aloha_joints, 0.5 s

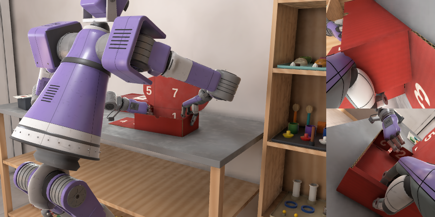R joints 88 39 -72 78 106 -64 -67, 524 -102 50, 1 7 -100, -6 100 7, 4, tips 14 35 124, 22 53 123, 6 54 122, -11 44 56. L joints 38 48 -42 113 4 -21 -34, 539 145 53, 92 13 -38, -14 99 0, 0, tips 18 -38 107, 19 -51 109, 7 -45 62, -11 -43 56. Torso joints 439. Base. Camera -741 -844 433, 80 56 -21, 58 -82 1
[0.660, 0.835, -0.725, 1.977, 0.063, -0.359, -0.592, 0.00, 0.018, -0.038, 0.107, 0.019, -0.051, 0.109, 0.007, -0.045, 0.062, -0.011, -0.043, 0.056, 1.530, 0.681, -1.262, 1.363, 1.855, -1.122, -1.169, 0.04, 0.014, 0.035, 0.124, 0.022, 0.053, 0.123, 0.006, 0.054, 0.122, -0.011, 0.044, 0.056, 0.439, 0.000, 0.000, 0.000]

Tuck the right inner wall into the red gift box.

[0.617, 0.808, -0.693, 1.940, 0.005, -0.302, -0.600, 0.00, 0.021, -0.057, 0.092, 0.024, -0.032, 0.092, 0.007, -0.045, 0.063, -0.011, -0.043, 0.056, 1.522, 0.671, -1.256, 1.339, 1.871, -1.131, -1.173, 0.00, 0.020, 0.074, 0.103, 0.021, 0.042, 0.118, 0.005, 0.044, 0.116, -0.010, 0.043, 0.057, 0.439, 0.000, 0.000, 0.000]
